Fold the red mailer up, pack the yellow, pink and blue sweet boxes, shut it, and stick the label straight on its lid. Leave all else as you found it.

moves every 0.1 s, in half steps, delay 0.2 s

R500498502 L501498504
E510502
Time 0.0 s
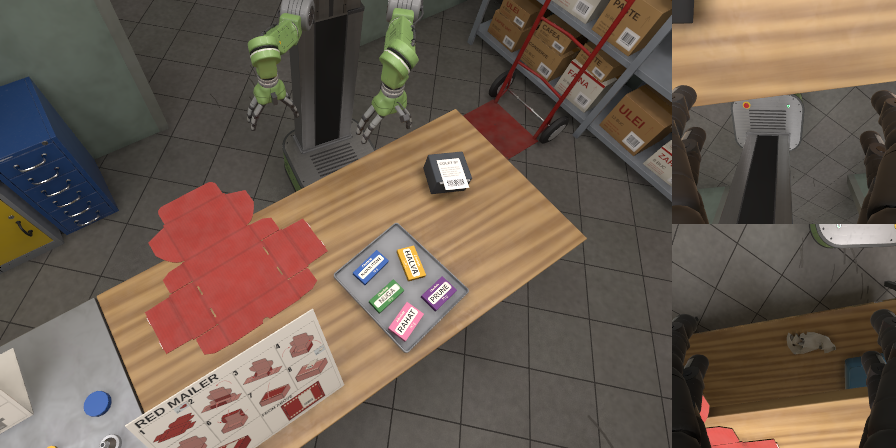C562 R461759484500600500591500542126t518426647i518574647m482574647r482426647e478717556 L547738458500600500409500458126t518574647i518426647m482426647r482574647e558691534

E535508
E568517
E598524
E614528
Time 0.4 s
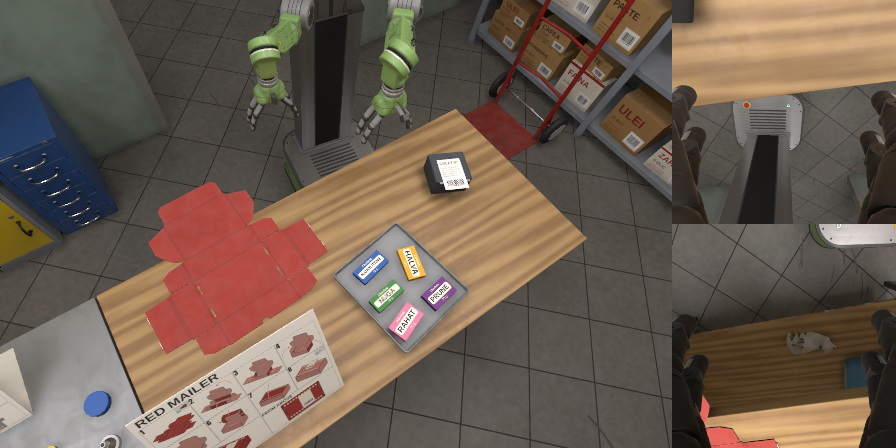C562 R461759484500600500591500542126t518426647i518574647m482574647r482426647e478717556 L547738458500600500409500458126t518574647i518426647m482426647r482574647e558691534

E611527
E589521
E554513
hold
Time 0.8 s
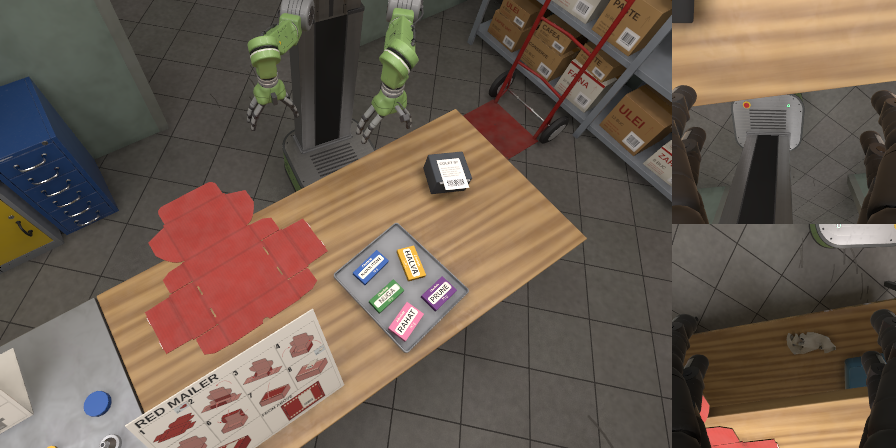C562 R461759484500600500591500542126t518426647i518574647m482574647r482426647e478717556 L547738458500600500409500458126t518574647i518426647m482426647r482574647e558691534

hold
hold
hold
hold
